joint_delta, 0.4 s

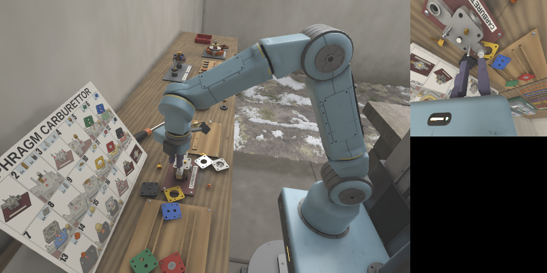R joints 2 25 9 99 -23 67 -69, 553 45 101, 0 0 -100, -87 50 0, 18. Torso joints 432. Camera 453 536 579, 5 -80 -60, -99 -12 8

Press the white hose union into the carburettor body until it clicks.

R499503499503501493503500
